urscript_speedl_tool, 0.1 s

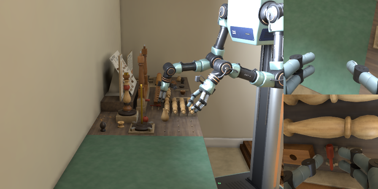R 118 625 2146, -23 95 22, -9 20 -97, 24, tips 0 -21 146, 12 20 147, -12 20 147. L 236 473 1512, -62 77 -16, -25 0 97, 51, tips 0 35 145, 12 -34 147, -12 -34 147. Base. Camera 681, 0 26 96, 100 1 0

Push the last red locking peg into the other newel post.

speedl(in_tool([0.000, 0.000, 0.000, 0.00, 0.00, 0.00]), a=5) # right
rq_move(206) # right
set_thumb([0.000, 0.000, 0.000]) # right
set_index([0.000, 0.000, 0.000]) # right
set_middle([0.000, 0.000, 0.000]) # right
speedl(in_tool([0.001, -0.002, 0.004, 0.00, 0.00, 0.00]), a=5) # left
rq_move(150) # left
set_thumb([0.000, 0.000, 0.000]) # left
set_index([0.000, 0.000, 0.000]) # left
set_middle([0.000, 0.000, 0.000]) # left
set_base([0.000, 0.000, 0.00])
